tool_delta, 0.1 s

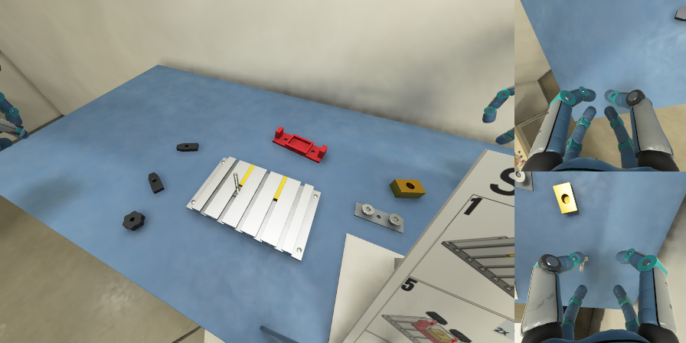R 443 207 252, -2 100 8, 86 -2 51, 60, tips 0 -36 123, 37 0 123, 0 37 123, -37 0 123. L -407 197 238, -16 87 47, 97 23 -9, 21, tips 0 17 123, 18 0 123, 0 -17 123, -18 0 123. Base. Head -6 52. Camera 353, 0 79 61, 100 0 0

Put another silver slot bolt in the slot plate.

R473501521502496500499i499500500m500499500r501500500 L500500500500500500499t500499500i500500500m500500499r500500500 B500500500
